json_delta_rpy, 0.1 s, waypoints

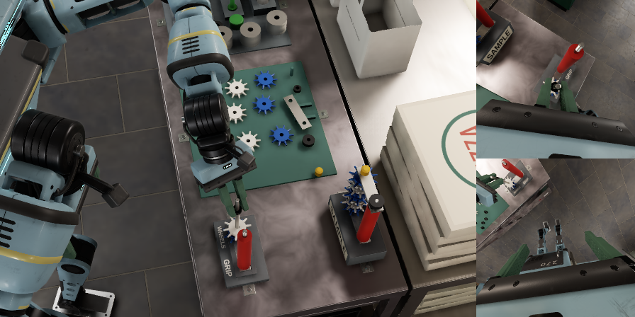R 336 -145 403, 0 0 -100, 0 -100 0, 110. L 534 54 133, 36 -40 -84, -74 -67 0, 17. Base. Camera 659 -548 1334, -10 51 -86, 98 21 0

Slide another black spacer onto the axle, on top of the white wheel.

{"right": {"position": {"x": -0.4, "y": 0.6, "z": 0.3}, "rotation": {"roll": -0.1, "pitch": 0.1, "yaw": -0.1}}, "left": {"position": {"x": 0.0, "y": 0.6, "z": -67.4}, "rotation": {"roll": 0.1, "pitch": 0.2, "yaw": -0.5}, "grip": 0.00}, "base": {"forward": 0.0, "left": -0.1, "turn_left": 0.0}}
